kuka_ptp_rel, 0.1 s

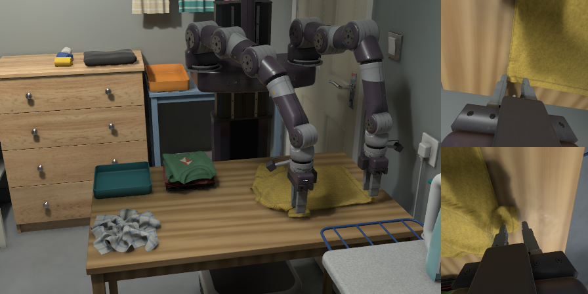R joints -23 87 1 49 -1 43 -66, 547 11 41, -1 -1 -100, 100 -1 -1, 32. L joints 10 89 -27 97 0 21 -101, 498 268 43, 0 0 -100, -100 1 0, 32. Torso joints 843. Base. Camera 1830 -474 792, -91 18 -38, 19 98 -1

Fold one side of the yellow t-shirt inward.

R: PTP_REL {A1 -0.55, A2 1.97, A3 -0.65, A4 -2.07, A5 0.00, A6 0.81, A7 0.54}
R: GRIP(29.5)
L: PTP_REL {A1 0.06, A2 1.10, A3 0.19, A4 -1.49, A5 -0.01, A6 0.19, A7 -0.06}
